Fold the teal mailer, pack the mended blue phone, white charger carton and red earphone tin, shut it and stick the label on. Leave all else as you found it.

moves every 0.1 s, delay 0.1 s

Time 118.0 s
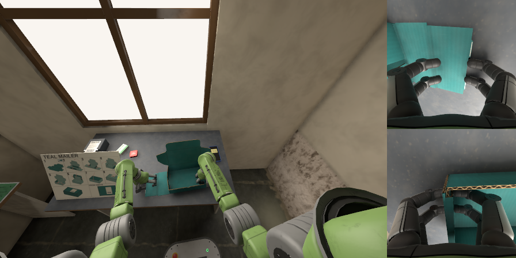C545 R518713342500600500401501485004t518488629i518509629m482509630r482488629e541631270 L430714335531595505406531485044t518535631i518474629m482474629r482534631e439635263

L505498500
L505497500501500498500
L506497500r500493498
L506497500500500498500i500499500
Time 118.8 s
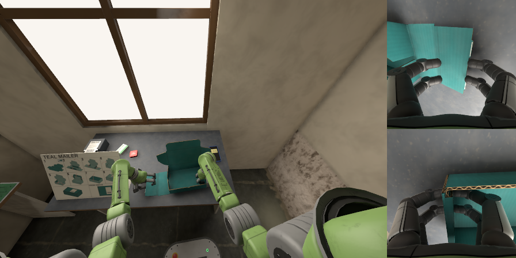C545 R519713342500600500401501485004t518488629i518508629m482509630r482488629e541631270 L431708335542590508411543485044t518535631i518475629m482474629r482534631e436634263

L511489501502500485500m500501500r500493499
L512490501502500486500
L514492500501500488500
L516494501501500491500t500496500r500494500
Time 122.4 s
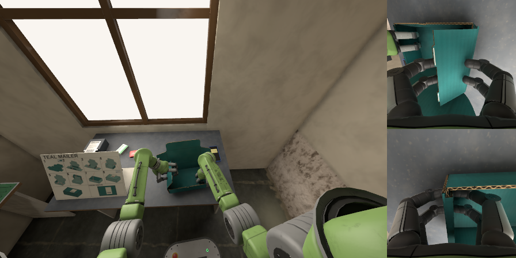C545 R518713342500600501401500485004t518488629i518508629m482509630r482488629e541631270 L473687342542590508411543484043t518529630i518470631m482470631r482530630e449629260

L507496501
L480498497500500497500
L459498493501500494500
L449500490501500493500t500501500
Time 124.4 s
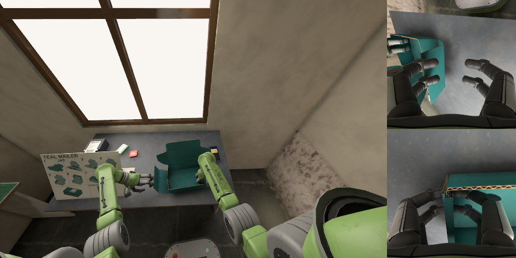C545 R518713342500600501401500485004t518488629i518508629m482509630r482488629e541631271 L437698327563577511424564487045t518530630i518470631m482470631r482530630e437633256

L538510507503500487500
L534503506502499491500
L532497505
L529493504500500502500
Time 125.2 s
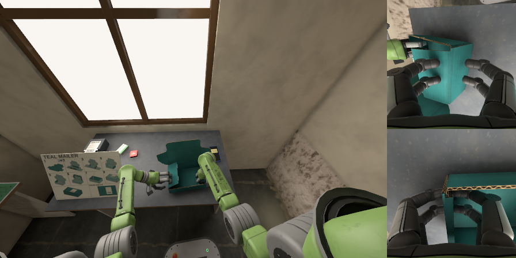C545 R518713342500600501401500485004t518488629i518508629m482509630r482488629e541631271 L464698332565575512426566487042t518530630i518472629m482471629r482530630e445634253

L509507501495500530500i500497502m500498501
L505509501495500533500i500498502
L503510501495500533500i500498502m500499501
L501510501495500532500m500500501
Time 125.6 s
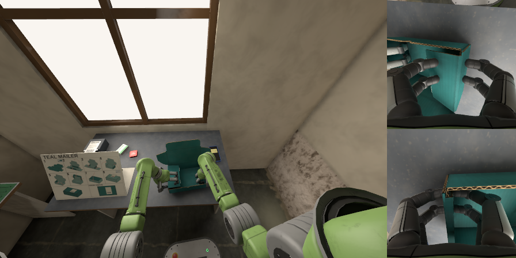C545 R518713342500600501401500485004t518488629i518508629m482509630r482488629e540631271 L466702332528596505405528484045t518530630i518469631m482469630r482530630e451633254

L499511500495500530500m500501500
L496511500496500523500i500500501
L494509500498500515500i500501500
L496505499499500508500i500502499
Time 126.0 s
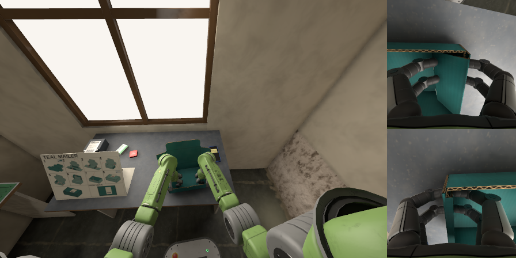C545 R517713342500600501401500485004t518488629i518509629m482509630r482488629e540631270 L464707332488599498402488483046t518530630i518468632m482469630r482530630e455632259

L498502499
L499501499500500500500m500501500
Li500502499
Li500502499
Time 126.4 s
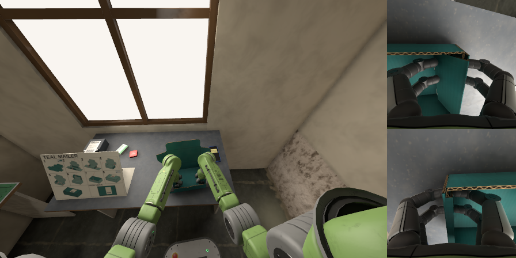C545 R518713342500600501401500485004t518488629i518508629m482509630r482488629e540631270 L463707332486599498403485483045t518530630i518469631m482469630r482530630e456632260

Lt500496500i500501499r500497500
L498501500500500499500t500494500m500500501r500495500
L496502499
L495503499500500498500t500497500r500495500
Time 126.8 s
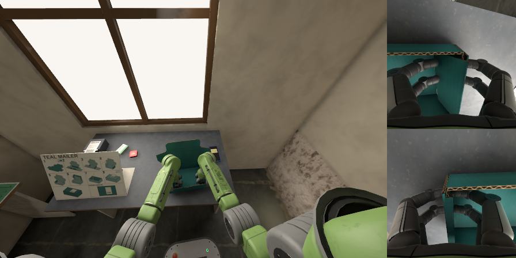C545 R518713342500600501401500485004t518488629i518508629m482509630r482488629e540631270 L463707332487599498402487483040t518525630i518470630m482469631r482526630e455632259

L495503499501500498500t500498500r500495500
L496504499501500498500m500499499r500495500
L496504499i500500501m500499499r500495500
L496504499500500498500t500499500m500499500r500495500
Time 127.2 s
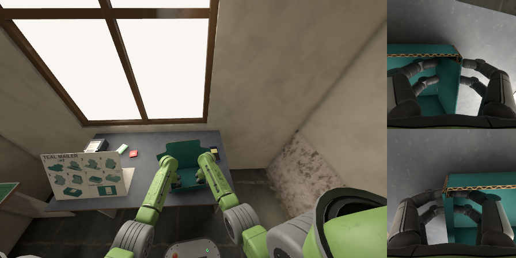C545 R518713342500600501401500485004t518488629i518508629m482509630r482488629e540631271 L461709332490599499402490483039t518523630i518469630m482468631r482519630e454633258

L496504499500500498500t500498500r500495500
L496504500500500498500r500495500
L497505500t500498500i500500499r500495500
L498505500501500499500r500495500
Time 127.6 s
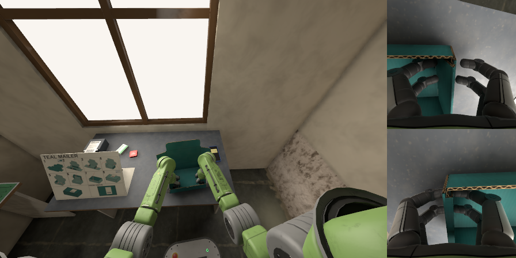C545 R518713342500600501401500485004t518488629i518509629m482509630r482488629e540631271 L460710332493600499402492483038t518521630i518467630m482467631r482514630e454633258

L498506499501500498500t500499500i500501500r500495500
L498505499t500499500r500495500
Lt500499500i500501501r500495500
L500503499t500498500r500495500
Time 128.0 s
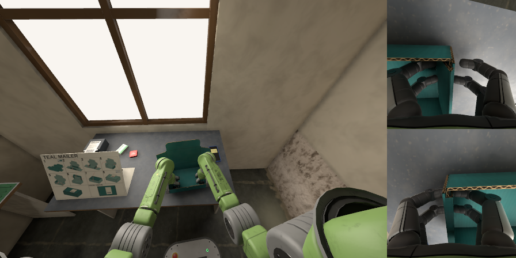C545 R518713342500600501401500485004t518488629i518509629m482509630r482488629e540631271 L460712332495600500402495483037t518520631i518467631m482467631r482508630e453634257

L501503500i500501500r500496500
Lr500499500
Lt500499500r500500499
Lt500498500r500500499
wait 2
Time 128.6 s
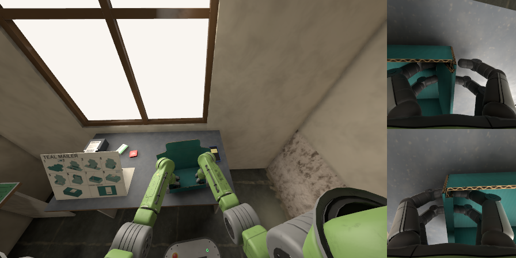C545 R518713342500600501401500485004t518488629i518508629m482509630r482488629e540631271 L460712332494600500402494483034t518517631i518467630m482467631r482508630e453634257

L498500499t500499500
L496499499t500499500r500500501
L496499499r500500501
Lt500499500r500500501
R500507497 Lt500502499i500506499m500506499r500497498
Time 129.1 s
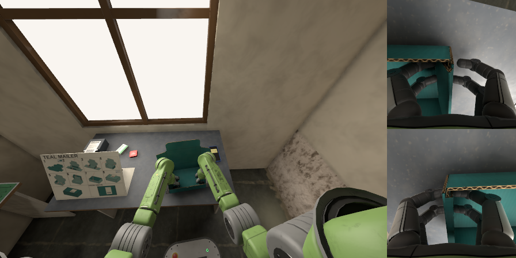C545 R517713342500600501401500485004t518488629i518509629m482509630r482488629e540631270 L460712331494600500402494483035t518516631i518465631m482465632r482508631e453634257

Lt500498497i500514496m500514496r500490493
Lt500492495i500522492m500523492r500483488
Lt500489493i500526488m500526488r500482486
L499500500t500492496i500521490m500522490r500483488
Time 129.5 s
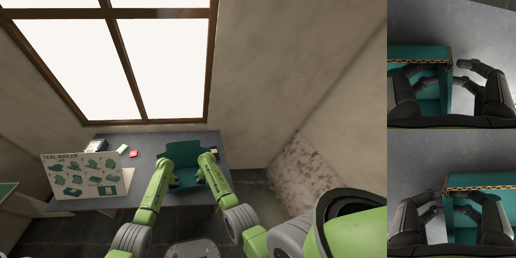C545 R517713342500600501401500485004t518488629i518509629m482509630r482488629e540631270 L460712331494600500402494483022t518511627i518474629m482473630r482504628e453634257

L499500500t500497499i500516492m500517492
Lt500500501i500514493m500514493r500484490
hold
L500500500
hold
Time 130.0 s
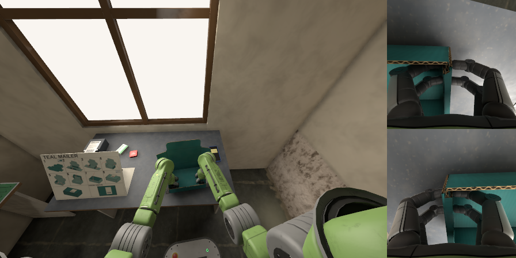C545 R517713342500600501401500485004t518488629i518509629m482509630r482488629e540631270 L459712331494600500402494482013t518506625i518478628m482478629r482503627e453634257

L502500500m500514493
L504500500
hold
hold
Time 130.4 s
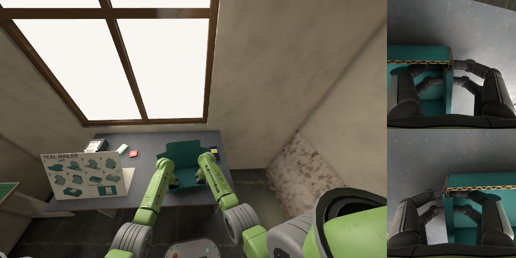C545 R518713342500600501401500485004t518488629i518508629m482509630r482488629e541631270 L460712331494600500402494482011t518507625i518480628m482479629r482505628e454634257

Li500512494r500482488
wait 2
L500498500
L498497499
Li500512493
hold
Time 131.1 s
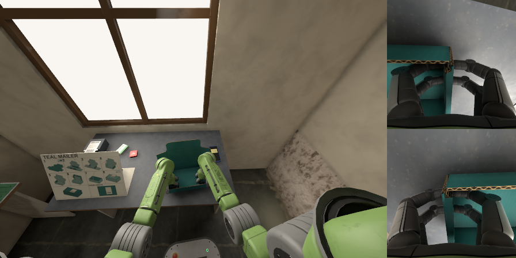C545 R517713342500600501401500485004t518488629i518509629m482509630r482488629e540631270 L460712331494600500402494482011t518507625i518480628m482479629r482504628e453634257

hold
hold
L501501500
L503502500
hold
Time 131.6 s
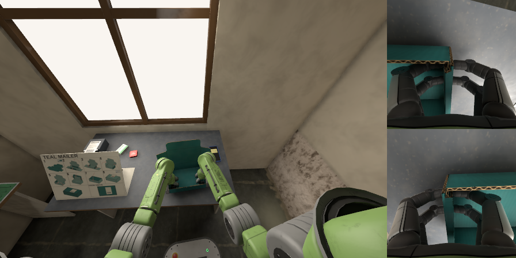C545 R518713342500600501401500485004t518488629i518509629m482509630r482488629e541631270 L460712331494600500402494482011t518507625i518480628m482480629r482504628e454634257

L503500500r500483488
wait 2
L500498499
L499497499
L499498499
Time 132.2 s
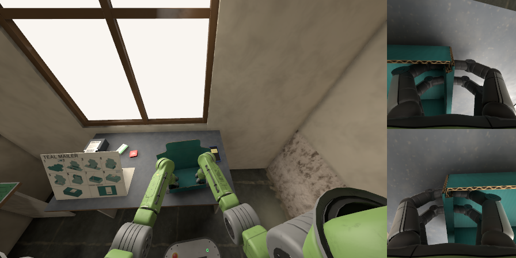C545 R518713342500600501401500485004t518488629i518509629m482509630r482488629e541631270 L460712331494600500402494482010t518507625i518480628m482480629r482504628e453634257

hold
L499500499
hold
L501501500
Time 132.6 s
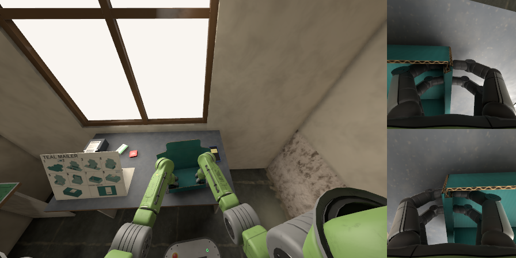C545 R518713342500600501401500485004t518488629i518509629m482509630r482488629e541631270 L460712331494600500402494482010t518507625i518480628m482480629r482503627e453634257

L503501500
L504501500
L503500500
hold
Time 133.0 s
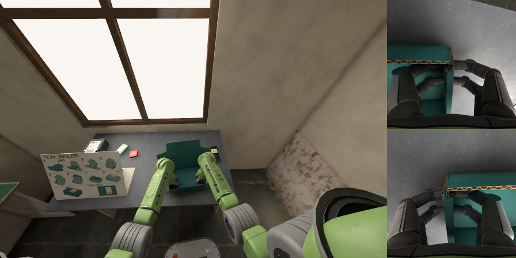C545 R518713342500600501401500485004t518488629i518509629m482509630r482488629e541631270 L460713331494600500402494482010t518507625i518481628m482480629r482504628e454634257

hold
R500505497t500507496i500489494m500489493r500512494 L503500500
R500503497t500499500i500499500m500499500r500501500 L503501500
R500502497i500501500m500501500r500499500 Li500510494
R500500497t500498500i500502500m500502500r500499500 L503501500r500483489
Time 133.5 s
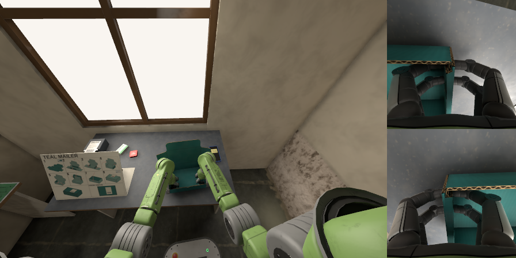C545 R518713341500600500401500485007t518486630i518509629m482509630r482486629e541631270 L460713331494600500402494482009t518507625i518482627m482481628r482504627e454634257

R500496498t500498500i500503500m500503500r500499500 L503502499
R499489500t500498500i500503500m500503500r500498500 L503502499
R496473510t500492501i500511500m500511500r500492500 L502503499
R492458520500499501500t500485500i500516501m500516500r500485500 Lm500510495
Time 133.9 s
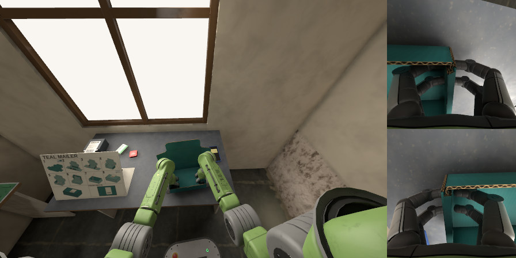C545 R517705344500600500401500485020t518480630i518516629m482516630r482480630e540629270 L461713332494600500402494482009t518507625i518482627m482481627r482503627e453634257

R485454524500498503500t501480502i500519502m500519502r500478502 L501504498
R476460521499498507500t500485507i500519509m500519509r500475508
R459473513498499515500t500485515i500515514m500515514r500481515 L501504498
R445488506498499523500t500488513i500515513m500515512r500490512 L501505498
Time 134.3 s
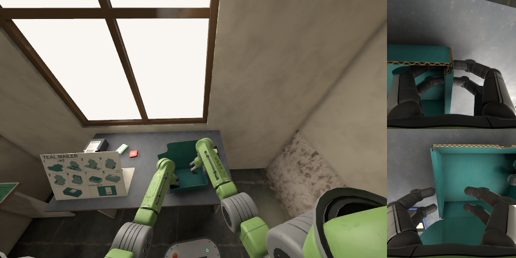C545 R506691351488599499402488483060t518460639i518537638m482537639r482455639e538623278 L461713332494600500402494482008t518507625i518482626m482481627r482503626e454634257

R439500502498499528500t500490508i500511508m500512508r500496508 L501506498r500484491
R438507501498499528500i500508503
R441514499499500523500i500504501 L501506498
R448518497500500516500 L501507498i500508496
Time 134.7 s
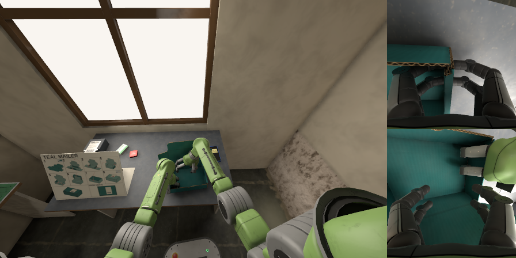C545 R476695351451587495414451483082t518450647i518548646m482549647r482451647e535625283 L461713332494600501402494482008t518507625i518483626m482482627r482504626e454634257

R469512497500500509500 Li500508497
R490504498
R499501499
hold
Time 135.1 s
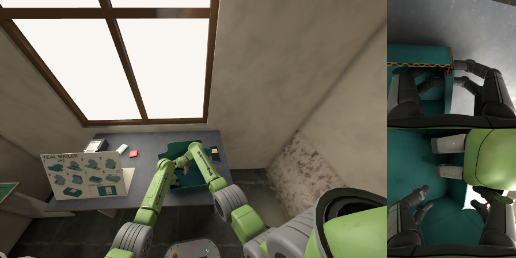C545 R471696350447585495417447483082t518450647i518549646m482549647r482451647e533626284 L461714332494600501402495482008t518507625i518483625m482482626r482504627e454634257

R501501500
R504503501500502500500
R506506501500503500500
R505508500
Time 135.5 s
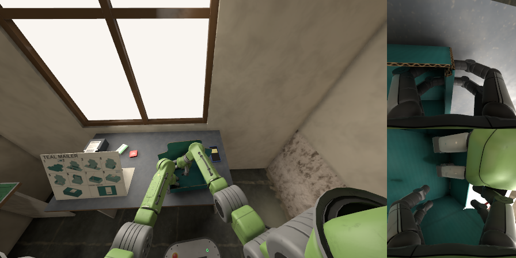C545 R472698351447585496417447485082t518450647i518549646m482549647r482451647e533627284 L461714332494600501402495482008t518507625i518483625m482482626r482504627e454634257

R502509500500501500500
R501509501
R502508500
R503509499i500499501
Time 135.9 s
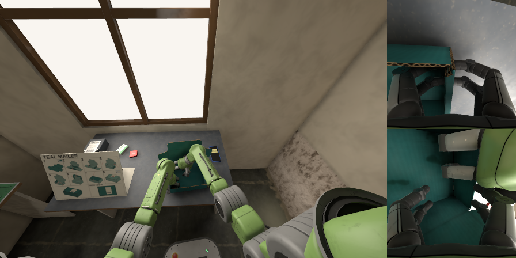C545 R473701351446584497417446485085t518450647i518552646m482551647r482451647e534628284 L461714332494600501402495482008t518507625i518483625m482482626r482504627e454634258

R502510499i500497501
R502512499i500495502
R502513499i500492502m500495500
R502514498i500489502m500493501
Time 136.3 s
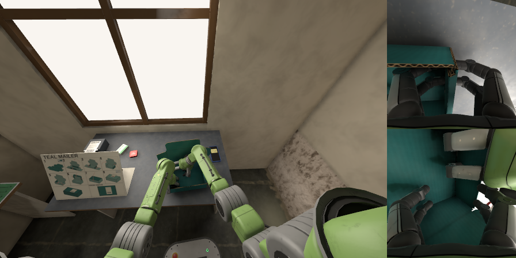C545 R473702352444583497418445485092t518450647i518558645m482557646r482451647e534628285 L461714332494600501402494482008t518507625i518483625m482482626r482504627e453634258

R502516498i500486502m500489501
R502517498i500483503m500487501
R502518498500501495500i500479503m500483501 Lr500483489
Rt500505500i500479503m500482502r500512500
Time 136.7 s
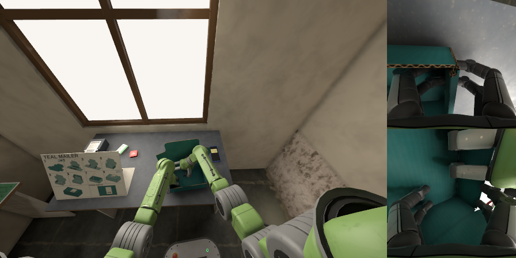C545 R474703353443582497419443484095t518452647i518563644m482561645r482451647e534629287 L461714333494600501402494482008t518507625i518484625m482482627r482504627e453634259

Rt500503500i500483503m500485502r500510500
R500516497
Rr500502500 L501506498
Li500505499m500507498r500485491
Lt500502501i500502500m500504499r500487493
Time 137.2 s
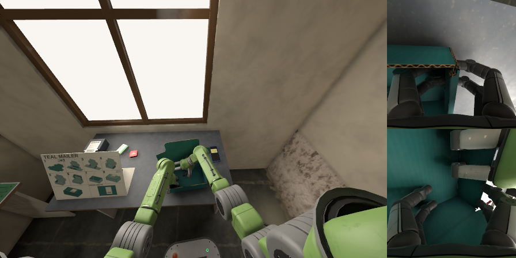C545 R474704353442581497420442484093t518455646i518564644m482562645r482460647e534629287 L461714333494600501402494482008t518507625i518484625m482482627r482504627e453634259

Lt500503502i500500501m500502500r500489494
Lt500504502i500499501m500501500r500490495
Lt500503501i500498501m500500501r500491496
L501506499t500503501i500498501m500499501r500492497
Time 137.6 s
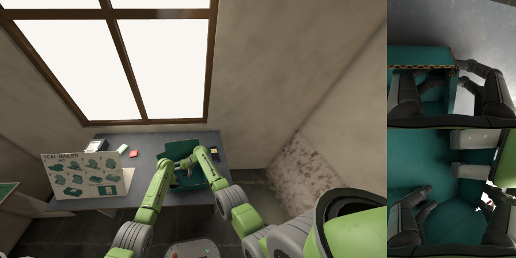C545 R474704353442581497420442484092t518456646i518564644m482562645r482460647e534629286 L461714332494600500402494482012t518510627i518483626m482482627r482503627e453634259

Li500498501m500499501r500493497
hold
Lm500499500r500494497
Li500499500m500499500r500495498
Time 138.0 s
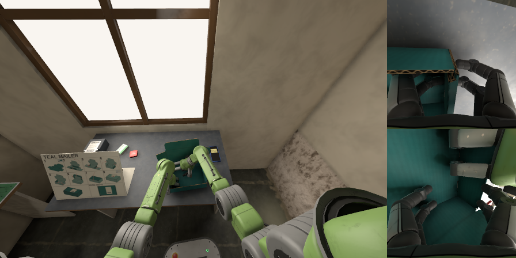C545 R474704353442582497420442484092t518456646i518564644m482562645r482460647e534629286 L460715332494600500402494483016t518513627i518481627m482480628r482503627e453635259

hold
hold
hold
Lt500501500
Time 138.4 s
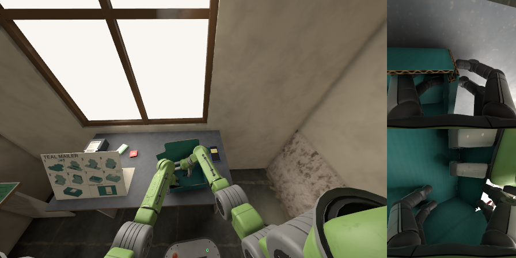C545 R474704353442582497420443484092t518455646i518564644m482562645r482460647e534629286 L460715332494600500402494483018t518514627i518480627m482479628r482503627e453635259

hold
hold
hold
hold
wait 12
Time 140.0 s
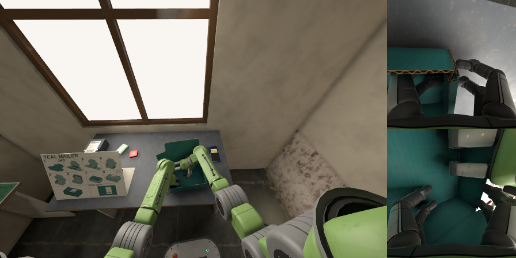C545 R474704353442582497420443484092t518456646i518564644m482562645r482460647e534629286 L460715332494600500402494483018t518514627i518480627m482479628r482503627e453635259

hold
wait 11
R499510497 Lt500498499i500502499m500503499r500493496
R498505496 Lt500494497i500509496m500510496r500487492
R498501497m500484502 L502501501t500493496i500511495m500512495r500485490
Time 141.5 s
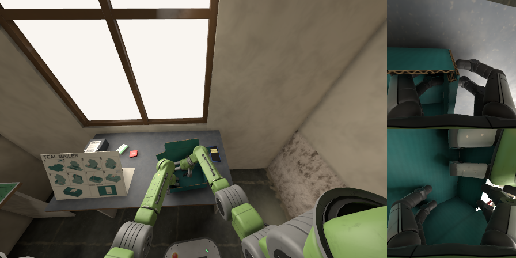C545 R474703352443582497419443485092t518455647i518563644m482561645r482460647e534629286 L461715332494600500402494483016t518513627i518480627m482480627r482503626e453635258

R498498497 L502500500t500489496i500514494m500515493r500480489
R498495497 L502499500t500492498i500514494m500515493
R498493497 L501499500t500496500
R498492498t500496500i500497500m500498500r500490500 Li500515492m500516491
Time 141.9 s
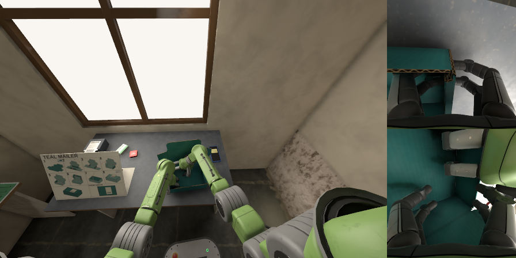C545 R473700351445584497417445486080t518455647i518551647m482549647r482460647e534628284 L461715331494600500402494482006t518504624i518482628m482481628r482502627e454634257

R498492498 Lr500480487
Lt500497498
Ri500501500
Rm500501500 L500499499r500480486
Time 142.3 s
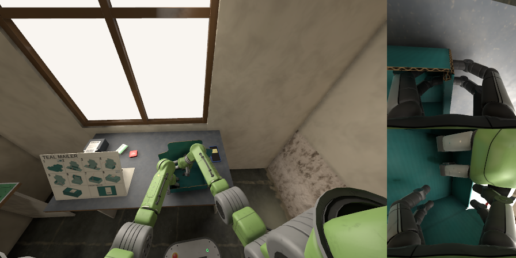C545 R473698351447585497416447486082t518451647i518549646m482548647r482451647e534627282 L461714331494600500402494483006t518504625i518482628m482480629r482502628e454634257

R501499500
R501498500 L501498500
L501498500500500499500
hold
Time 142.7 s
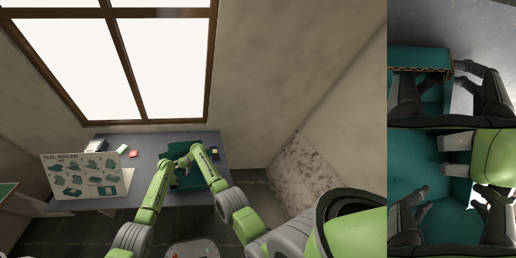C545 R473698351447585497416447485082t518451647i518550647m482549647r482451647e534627282 L461714331495600499402495483006t518504625i518482628m482480629r482501628e454634257

hold
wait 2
L500499498
hold
hold
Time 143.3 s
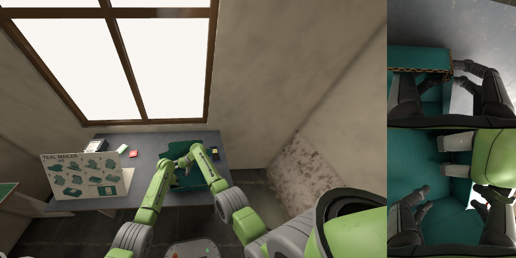C545 R473698351447585497416447485082t518451647i518550647m482549647r482451647e534627282 L461714331495600499402495483006t518504625i518482628m482480629r482501628e454634256

hold
R500504500500501500500
R500508500500502500500 Lt500498499
R501508499 Lr500480485
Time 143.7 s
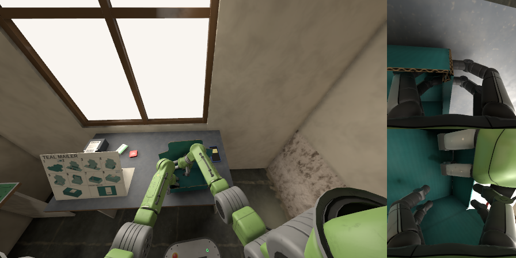C545 R473700351447585498416447487083t518451647i518551646m482549647r482451647e534627283 L461714331495600499402495483006t518504625i518482628m482480629r482501628e454634257

R502508499
R503509499
R503510498i500496501 L500500499
R502512498i500493501m500497500
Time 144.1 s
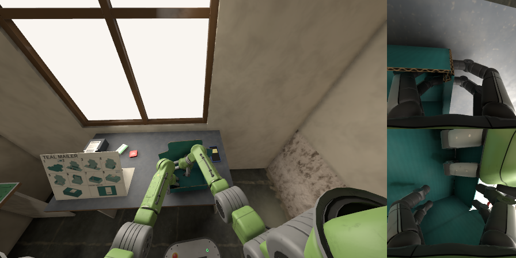C545 R474701352445584498417446486090t518451647i518557645m482554646r482451647e534628284 L461714331495600500402495482006t518504625i518482628m482480629r482501628e454634257

R502513498i500491502m500495500 Lt500497498
R503514498i500487502m500492501 L500500499
R503515498i500484503m500490501
R502516497i500481503m500488502
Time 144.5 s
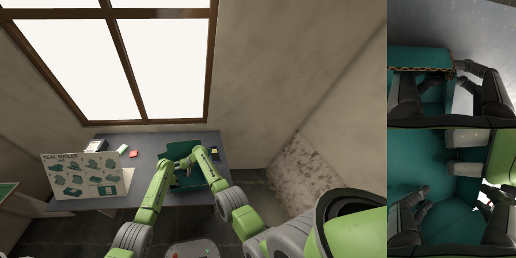C545 R474703353444583498418444486093t518451647i518560645m482558645r482451647e534629285 L461714332495600500402495482006t518504625i518482628m482480629r482502629e453634258

R502517497i500479503m500485502 L501500499
R502517496i500475503m500482502 Lr500479484
R501516496i500472502m500479501
Ri500470502m500477501
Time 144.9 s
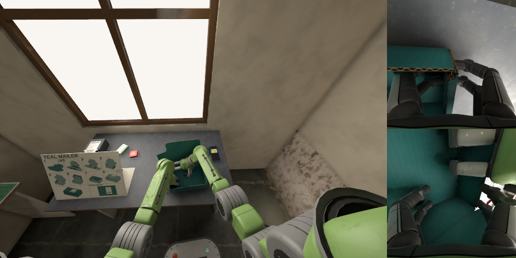C545 R474703353442581498420442486094t518451647i518562645m482560645r482451647e535629286 L461715332495600500402495482006t518504625i518482628m482480629r482502629e453634258

Ri500468502m500475501
Rt500499500i500466502m500474501 Lt500498498i500513492m500514492r500480485
Ri500464501m500472501 Lt500499499i500511493m500512493r500482487
Ri500462500m500471500 Lt500500499i500509494m500511494r500483488
Ri500461500m500470500 L500500499499501500500t500501500i500508495m500510494r500485489
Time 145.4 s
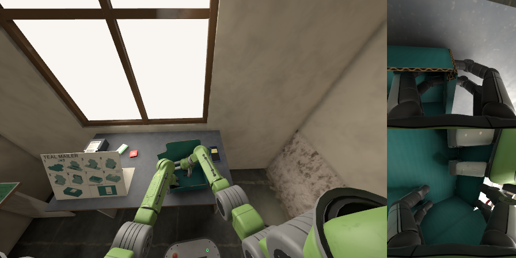C545 R474703353441581498420442486092t518450647i518559645m482557646r482451647e535629286 L461714332495600500402495482007t518505625i518482628m482480629r482502629e453634258

Ri500460499m500469499 Lt500501501i500507496m500509495r500485490
Ri500459499m500469499 L500501499m500508496r500486491
Ri500458498m500469498 Li500506497r500487493
Ri500458498m500469498 Lm500507496r500488493
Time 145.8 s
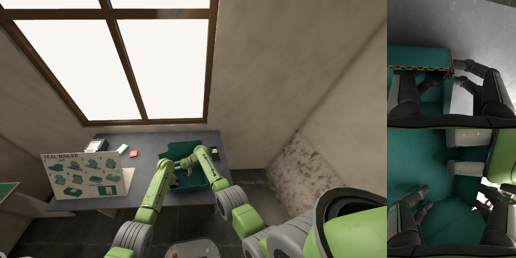C545 R474702353441581498420441485089t518450647i518556646m482553646r482451647e535629286 L461714332495600500402495482008t518506626i518482629m482480629r482501629e453634259

Ri500457497m500469498 L500502500t500501500i500505497
Rm500469498
Rm500469498 Lm500507496
Ri500458496m500469497 Lr500489493
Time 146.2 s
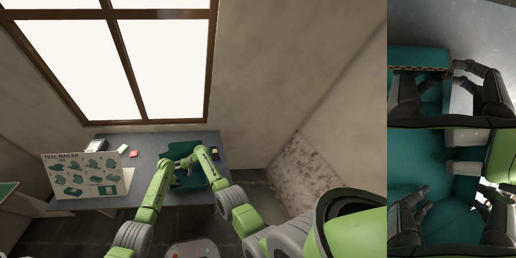C545 R474702354441581497421441485087t518450647i518554646m482551647r482450647e535629287 L461714333495600500402495482009t518507626i518482629m482480629r482501629e454634260

Rm500469497
Rm500469497 Lm500507496
Rm500469497
Rm500468497 Lr500489494
